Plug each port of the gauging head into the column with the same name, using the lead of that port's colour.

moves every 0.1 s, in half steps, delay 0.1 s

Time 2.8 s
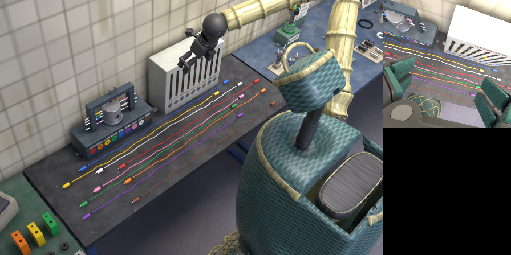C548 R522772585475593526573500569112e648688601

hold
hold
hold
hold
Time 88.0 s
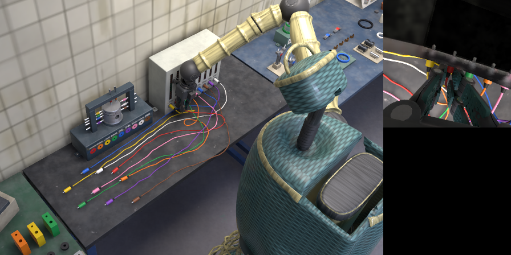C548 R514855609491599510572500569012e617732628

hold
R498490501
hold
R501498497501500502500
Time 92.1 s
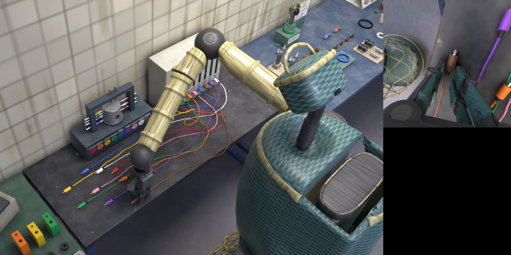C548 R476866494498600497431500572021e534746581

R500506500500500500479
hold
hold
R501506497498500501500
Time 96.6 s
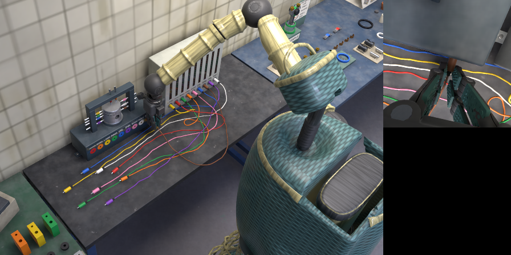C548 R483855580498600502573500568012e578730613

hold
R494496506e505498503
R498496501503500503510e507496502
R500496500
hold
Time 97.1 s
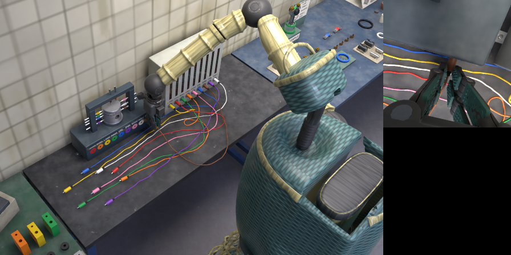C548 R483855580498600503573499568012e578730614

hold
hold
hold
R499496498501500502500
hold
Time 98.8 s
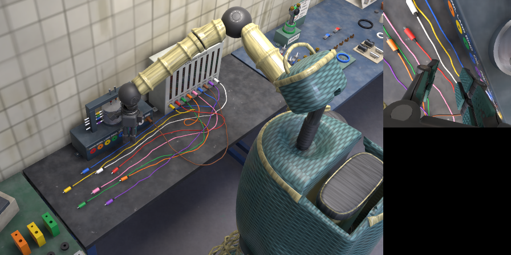C548 R458844549497600499493500600042e556737601

R431516426499434503500e434550454
R441522435499442503500e443546456
R449528447501452502500e451544459
R462532462501466502500
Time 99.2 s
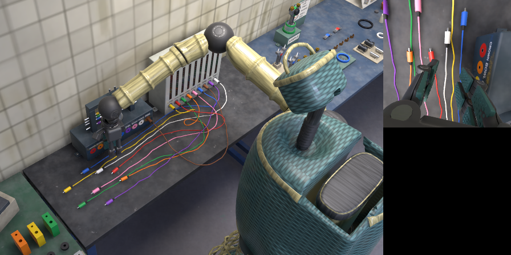C548 R443848533498600498446501584042e542748591

R475536475501478502500
R488532489501488502500
R497524497
R500512500
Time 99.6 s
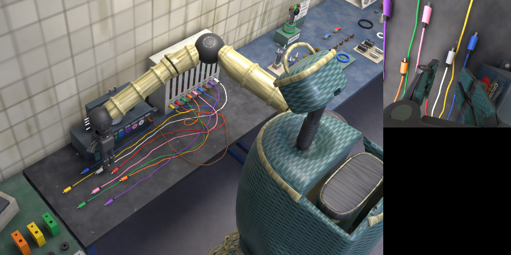C548 R436855527498600498431500573042e535754585

hold
hold
hold
R502512499500502500476
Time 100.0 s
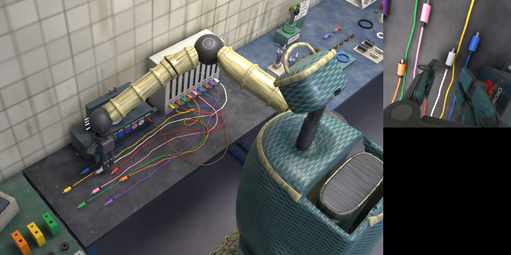C548 R436857527497600498431500572042e535755585

R501524497e496518499
R501528497e493522498
R500524500e496518499
R500516500
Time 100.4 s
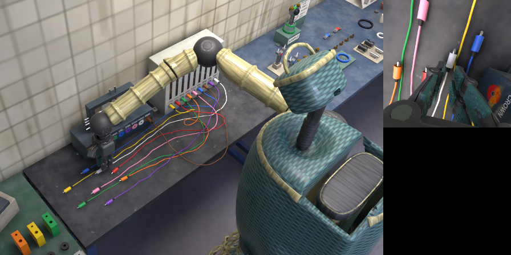C548 R436862526497600498432500573018e534758585

R501510497
R504504494
R508502491
R508500491
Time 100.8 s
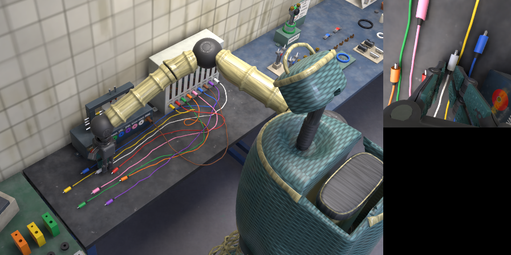C548 R437864526497600498432500573018e534759585

R508500491
R504508494
R501514497
R500512500
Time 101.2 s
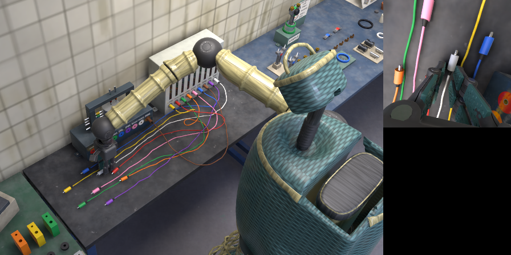C548 R438865524497600498432500573018e534759585

hold
R500504500499500498482
hold
hold
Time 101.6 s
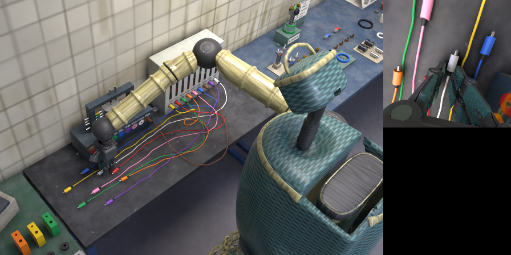C548 R438865524498600497432500573013e533759585

hold
hold
hold
R500484500
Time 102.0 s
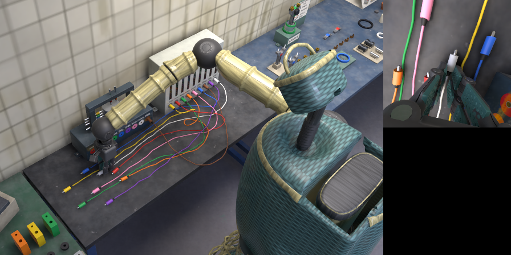C548 R438865524498600497432500573012e533760585

R503462503500504500500e511478509
R520434516500520500500e529454524
R543422534500538500500e545432535
R561434551500556500500e559428546
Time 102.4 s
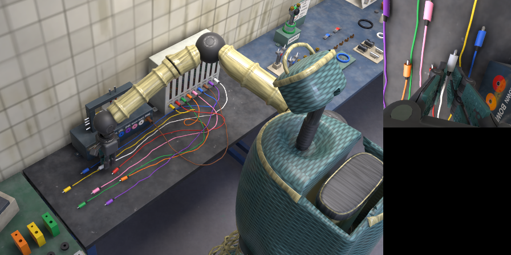C548 R441856527497600498440500580012e536754587

R573458562500570500500e567436549
R578478569500576500500e571442548
R580488568499576498500e569446542
R581494568499576498500e568450539
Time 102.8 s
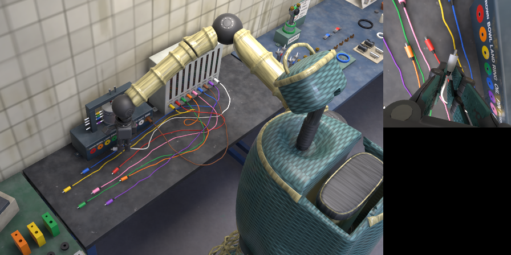C548 R457847540495600500487500599012e550739597

R579496567499576498500e566454533
R575498566500572500500e562458528
R569502561502566499500e556464524
R559508556501558497500e546474518
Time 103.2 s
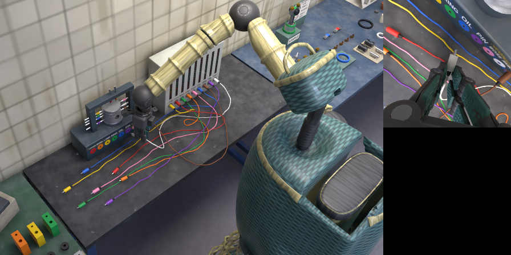C548 R474847555495600502542501591012e565729605

R545516553501550497500e535484516
R528522546502538499500e521496512
R514530535500526500500
R503528522500514500500
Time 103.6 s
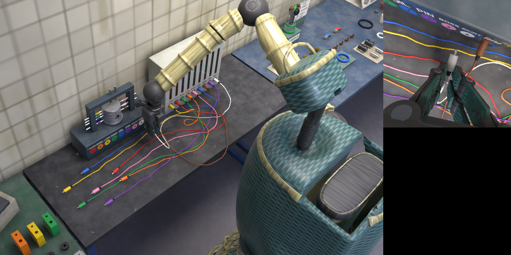C548 R483851566497600503570500571012e573725609

R496520512
R497510503
hold
hold
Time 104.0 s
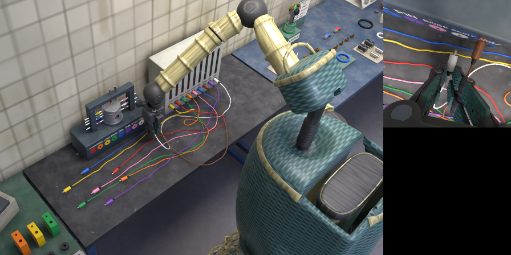C548 R482855568497600504573500569012e573728609

hold
R496500501
R489500510499500498500
R480500517497502497500
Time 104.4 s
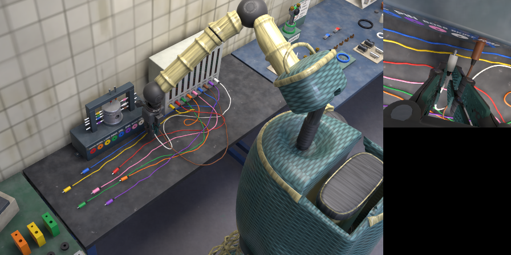C548 R482855569497600503573500569012e573728609

R480500517
R487500513
R490500509e502510506
R492498509
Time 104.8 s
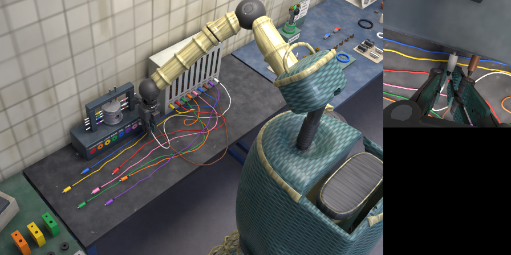C548 R478855572498600502573500568012e572730610

R491498511501498502500
R487498513503500503500
R486496515
R482496516503500503500
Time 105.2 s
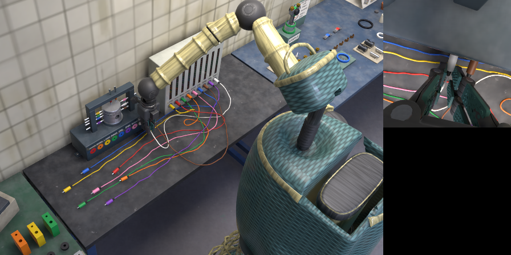C548 R477855573498600502573500568012e572731610

R485496518
R489496512
hold
hold
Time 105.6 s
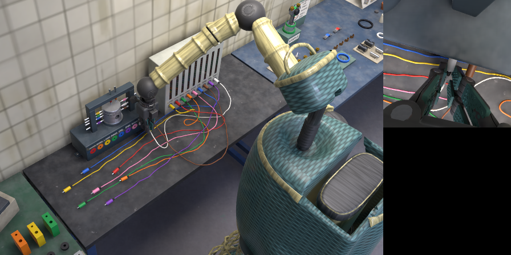C548 R476855574498600502573500568012e571732610

R494496506
R498496501503500503510
R500496500
hold
hold
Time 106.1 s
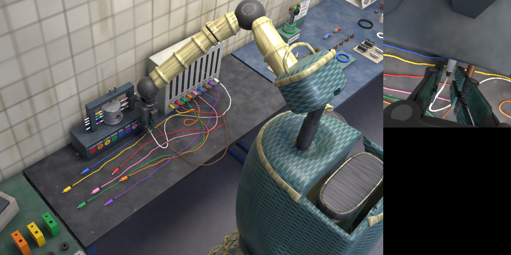C548 R476854574498600502573500568023e572730610

R500496500
R501482496
R497464486501494502519e508484497
R479452463500474500500e493492492
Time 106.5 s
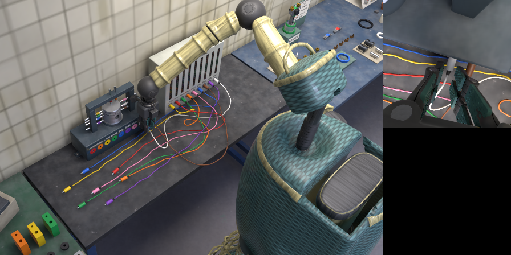C548 R476853574497600503573500568022e572729609

R455452439500452500500e470500480
R431470424500438500500e446516470
R418490418499430498500e429534464
R415504416499426498500e422548461
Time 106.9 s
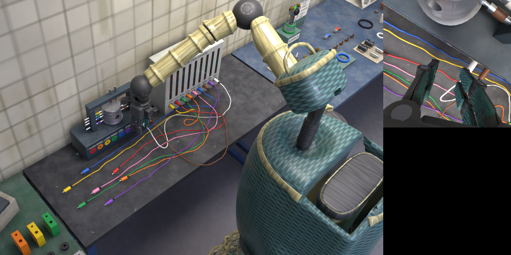C548 R467843562496600502548500588041e566729605

R414508419500426500500e423550458
R414508419498426501500e424554454
R414508419498426501500e426554449
R417514422501430502500e429554444
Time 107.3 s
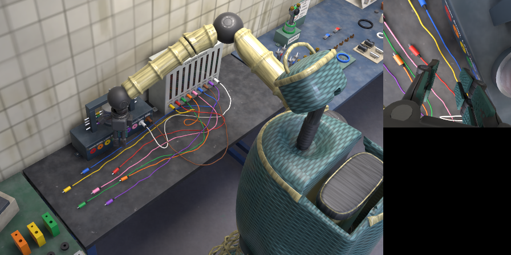C548 R449844544497600500493500600041e549740596

R423516426501434502500e434552442
R436522435501442502500e444548447
R446528446499452503500e453546452
R463534459499466503500e465538463
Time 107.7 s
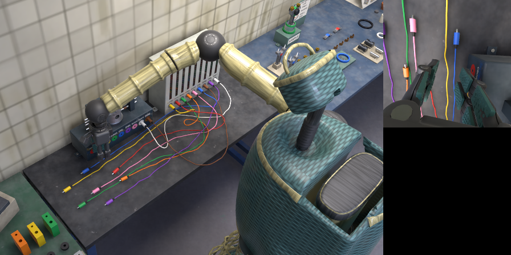C548 R432848528498600498446500584041e534752583

R478538471501478502500e477534476
R491532484501490502500
R498522494
R502510499
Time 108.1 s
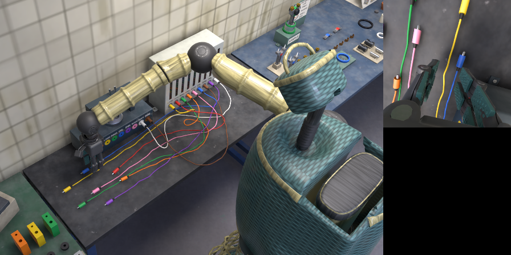C548 R426855521498600498432500573041e528759577

R502504499500500500500
hold
hold
R505486496500500500538
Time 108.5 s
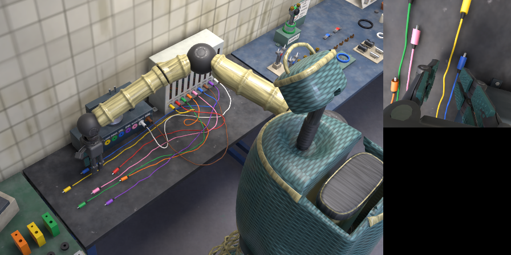C548 R426857521498600497431500573041e528760577

R511470490
R517452482e510468505
R520444477e509464503
R518448479e509464501
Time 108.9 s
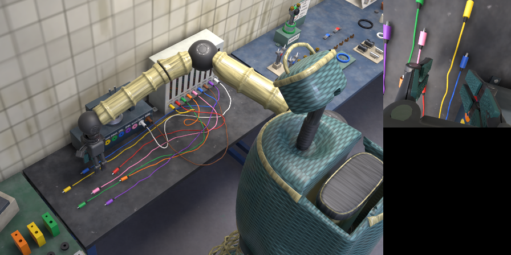C548 R429851518498600497431500573077e529755578

R516458484e507474502
R511470490
R506482494
hold
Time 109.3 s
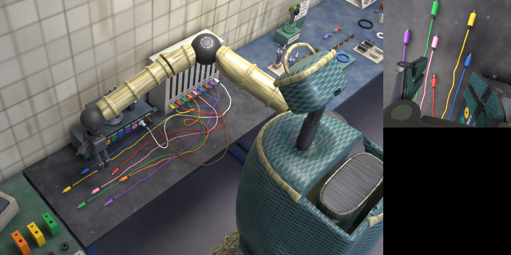C548 R432842515497600498432500573079e531749578

R501498497
hold
hold
hold
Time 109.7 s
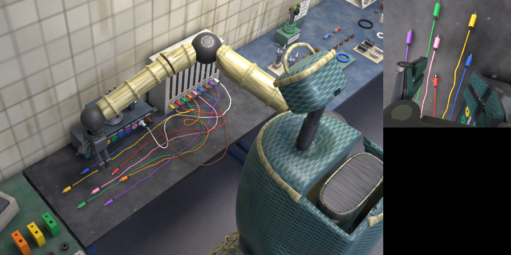C548 R433841514498600497431500573079e531748578

R486504503503500501462
R471510508503498501500
R453522511503498503500
R437532514504498505500e470538468
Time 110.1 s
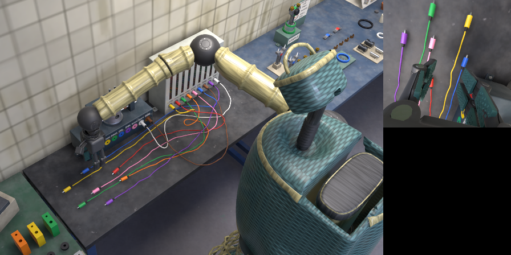C548 R428842516497600499431499572041e530749576

R441540513504496505500e471546470
R451544512e476542472
R469542508e483534480
R484538503503500503500e490526489
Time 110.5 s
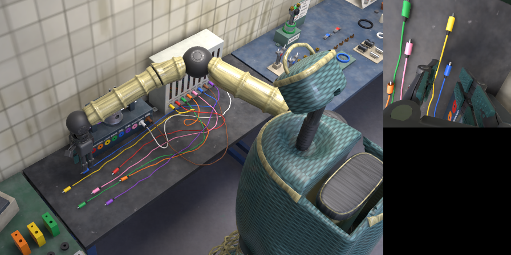C548 R416851518495600500430496571041e524758570

R492528501
R497518499
hold
R500502500
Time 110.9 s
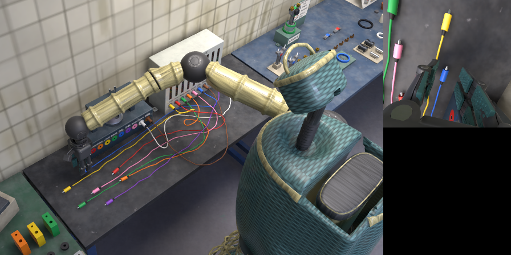C548 R415857518494600502430495571041e522762568

hold
hold
R516502511497500499480
R532506525497502497500
R539506534497504497500
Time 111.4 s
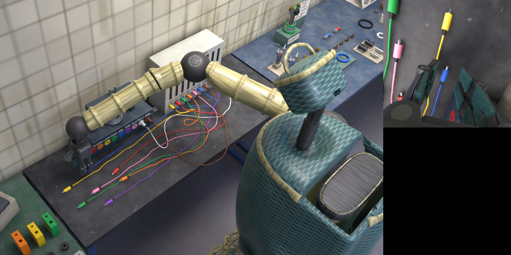C548 R416857519494600501430495571038e523762569

R535508529496502495500e523502539
R520514516e511510522
R506524504e502516506
R499530498e497522499
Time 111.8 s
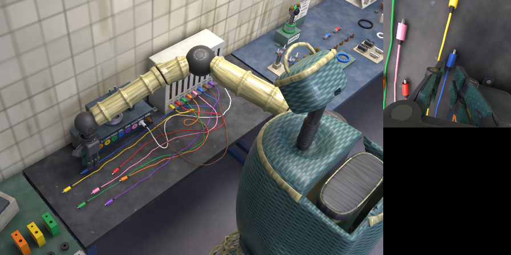C548 R423859525497600499431499572021e527762576

R497528499
R500522500
R500514500
hold
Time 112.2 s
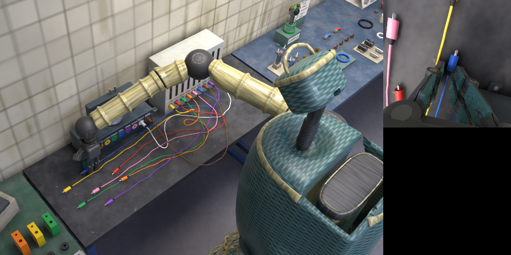C548 R423865525497600499431499572021e526766576

hold
R500504500500500500479
hold
hold
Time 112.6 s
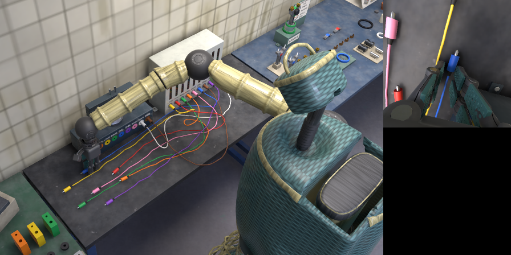C548 R423865525497600499431499572021e526766575

hold
hold
hold
R506486492
R516466486498504501500
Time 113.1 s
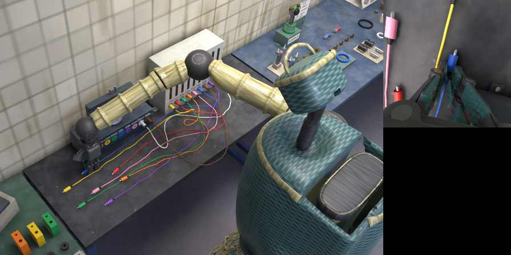C548 R423866525497600499431499572012e526766575

R537438486498520501500e523446524
R557420494497536499500e535430535
R568432509499554498500e545426540
R572456527499570498500e550432542
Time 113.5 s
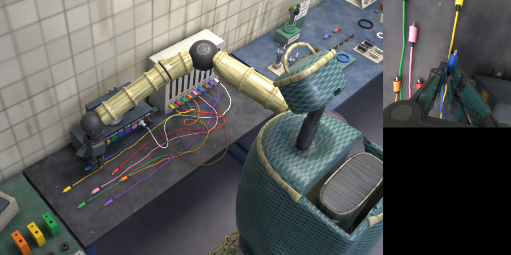C548 R430854523496600498442499581012e531755580

R568476541499576496500e549440539
R564486546499578498500e547446535
R564494546499578498500e546450531
R561496545499576498500e544450525
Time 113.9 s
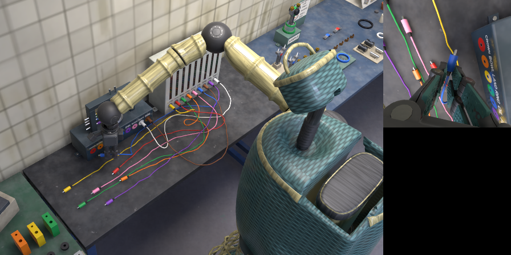C548 R445847530496600500493500600012e542741588

R557498546499572498500e541456522
R551502546502568499500e538462519
R544508542502560499500
R534512539500552500500
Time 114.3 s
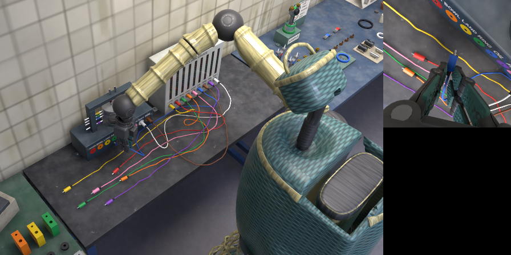C548 R458847540496600502546500589012e551732594

R521522533499540498500
R509528528499528498500e503508508
R501528521502514499500e498516507
R496522514e494512502
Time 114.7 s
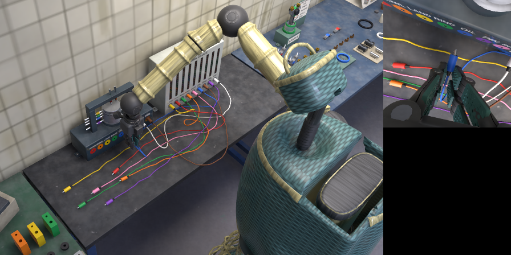C548 R463852548498600502572500570012e554729595

R497510503500500500500
hold
hold
R500500500
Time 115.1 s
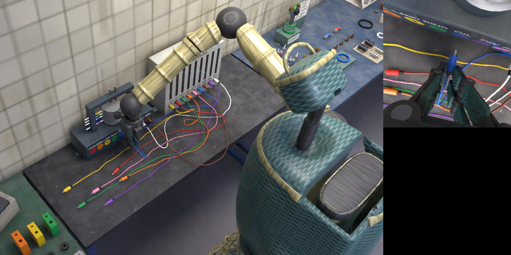C548 R462855550498600503573500568012e553731596

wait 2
R490500509497502497500
R483500518494502496500
R483500518
R487500513
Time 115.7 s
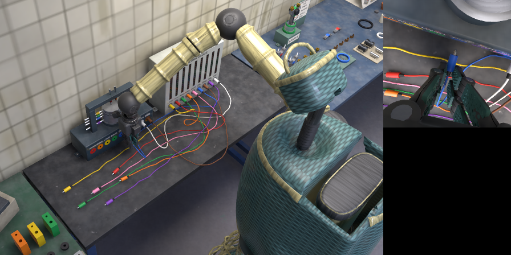C548 R460855552500600501573500568012e553734597

R490498509
R490498509
R489500512
R489498512503500503500e501504502
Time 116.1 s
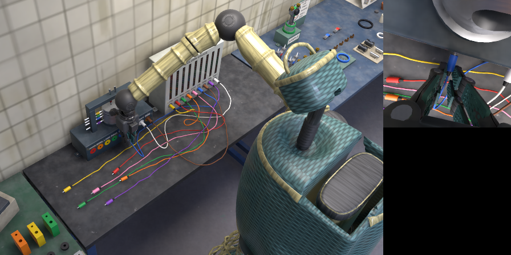C548 R458855554500600500574500568012e552735597

R487498513
R484496516506500504500
R484496516
R489496512
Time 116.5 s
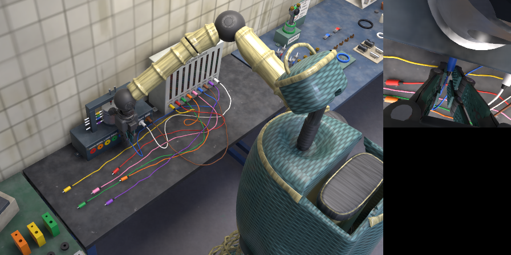C548 R457855555500600501573500568012e552736597

hold
hold
R496496506
R501496502503500503510
